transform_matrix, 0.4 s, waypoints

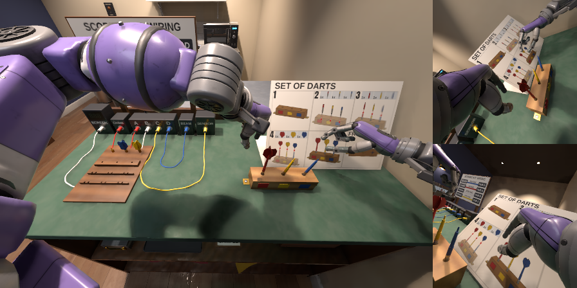R 624 -161 120, 19 66 -73, 51 57 64, 10, tips 15 29 124, 15 65 125, 7 44 74, -10 40 66. L 477 59 175, 14 -1 -99, -91 39 -14, 16, tips 15 -25 124, 15 -68 125, 6 -43 74, -10 -40 66. Base. Head 23 42. Camera 169 33 424, 68 29 -67, 39 -92 0
right matrix: -0.837 0.513 0.191 0.624 0.498 0.568 0.656 -0.161 0.228 0.644 -0.730 0.120; gripper: 0.010; thumb: 0.015 0.029 0.124; index: 0.015 0.065 0.125; middle: 0.007 0.044 0.074; ring: -0.010 0.040 0.066
left matrix: -0.386 -0.911 0.144 0.477 -0.921 0.389 -0.007 0.059 -0.049 -0.135 -0.990 0.175; gripper: 0.016; thumb: 0.015 -0.025 0.124; index: 0.015 -0.068 0.125; middle: 0.006 -0.043 0.074; ring: -0.010 -0.040 0.066
base: 0.000 0.000 0.000
head: 0.401 0.733

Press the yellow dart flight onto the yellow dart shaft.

right matrix: -0.837 0.513 0.191 0.624 0.498 0.568 0.655 -0.161 0.228 0.643 -0.731 0.120; middle: 0.007 0.044 0.075
left matrix: -0.392 -0.913 0.114 0.460 -0.920 0.392 -0.017 0.216 -0.030 -0.112 -0.993 0.143; middle: 0.006 -0.043 0.073; ring: -0.010 -0.040 0.065
